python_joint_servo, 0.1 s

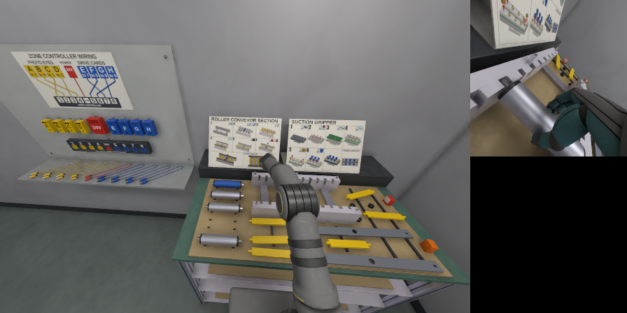R joints -7 50 -2 66 -37 73 112, 583 -52 94, 0 0 -100, -3 -100 0, 36, tips 12 15 105, 18 64 106, 4 65 105. Torso joints 578. Base. Camera 27 164 715, 80 5 -60, 6 -100 0
arm.servo_j([-0.125, 0.878, -0.038, 1.156, -0.641, 1.271, 1.947])
arm.gripper.move(0.036)
arm.move_thumb(0.012, 0.015, 0.105)
arm.move_index(0.018, 0.064, 0.106)
arm.move_middle(0.004, 0.065, 0.105)
torso.move(0.578)
base.move(0.000, 0.000, 0.000)

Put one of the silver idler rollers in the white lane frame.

arm.servo_j([-0.126, 0.887, -0.040, 1.158, -0.642, 1.260, 1.953])
arm.gripper.move(0.021)
arm.move_thumb(0.015, 0.040, 0.098)
arm.move_index(0.017, 0.047, 0.101)
arm.move_middle(0.003, 0.056, 0.103)
